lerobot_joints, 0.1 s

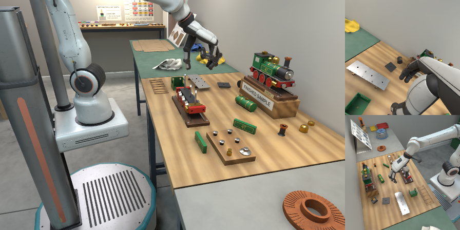R joints 25 -16 119 3 50 -32, 511 -134 990, 1 9 -100, 97 -22 -1, 76, tips 21 18 176, 34 114 178, 9 116 178, -14 58 93, -30 55 84. Torso joints 362. Base. Camera -11 -928 1260, 39 78 -48, 90 -44 1
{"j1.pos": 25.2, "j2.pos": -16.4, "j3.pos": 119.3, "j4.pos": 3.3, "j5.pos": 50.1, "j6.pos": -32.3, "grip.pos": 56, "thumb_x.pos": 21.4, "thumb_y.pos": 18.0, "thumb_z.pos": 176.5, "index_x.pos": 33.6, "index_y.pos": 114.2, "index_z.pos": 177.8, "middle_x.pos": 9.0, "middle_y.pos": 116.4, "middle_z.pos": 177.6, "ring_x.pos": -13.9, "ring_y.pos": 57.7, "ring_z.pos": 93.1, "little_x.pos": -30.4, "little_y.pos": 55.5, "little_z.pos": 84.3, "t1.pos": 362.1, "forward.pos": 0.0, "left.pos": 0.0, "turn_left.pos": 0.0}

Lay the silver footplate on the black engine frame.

{"j1.pos": 15.9, "j2.pos": -14.4, "j3.pos": 120.2, "j4.pos": -4.1, "j5.pos": 44.0, "j6.pos": -17.5, "grip.pos": 49, "thumb_x.pos": 21.4, "thumb_y.pos": 26.0, "thumb_z.pos": 176.5, "index_x.pos": 33.6, "index_y.pos": 110.2, "index_z.pos": 177.8, "middle_x.pos": 9.0, "middle_y.pos": 111.4, "middle_z.pos": 177.6, "ring_x.pos": -13.9, "ring_y.pos": 57.7, "ring_z.pos": 91.1, "little_x.pos": -29.4, "little_y.pos": 55.5, "little_z.pos": 82.3, "t1.pos": 362.2, "forward.pos": 0.0, "left.pos": 0.0, "turn_left.pos": 0.0}
